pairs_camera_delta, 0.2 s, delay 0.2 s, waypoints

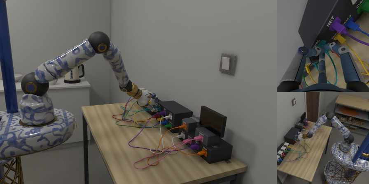R 109 96 1342, 71 53 47, -58 81 -3, 0, tips 0 -1 139, 10 5 144, -10 3 144. Base. Camera 547, 4 -96 -27

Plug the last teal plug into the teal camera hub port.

position x=+4 y=+0 z=+2 rotation rx=+0.1 ry=+0.2 rz=-0.3 thumb thumb_x=+0 thumb_y=+1 thumb_z=-1 index index_x=-4 index_y=-2 index_z=-1 middle middle_x=+3 middle_y=-1 middle_z=-2 | base forward=+0 left=+0 turn_left=+0.0
